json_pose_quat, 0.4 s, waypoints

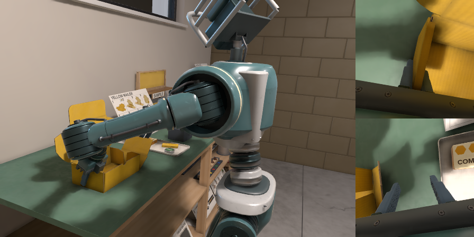R 526 -298 84, 41 22 -88, 7 -97 -21, 62. L 535 117 25, 40 -1 -92, -2 -100 0, 9. Base. Camera -160 870 526, 38 -89 -24, -91 -40 5
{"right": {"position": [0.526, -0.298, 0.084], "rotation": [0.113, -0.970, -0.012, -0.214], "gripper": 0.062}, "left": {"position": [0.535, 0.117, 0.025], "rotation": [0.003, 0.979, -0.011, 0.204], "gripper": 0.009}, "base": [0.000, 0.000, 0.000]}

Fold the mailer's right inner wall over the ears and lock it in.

{"right": {"position": [0.529, -0.273, 0.091], "rotation": [0.121, -0.970, -0.015, -0.212]}, "left": {"position": [0.535, 0.117, 0.019], "rotation": [0.003, 0.978, -0.010, 0.210], "gripper": 0.000}}
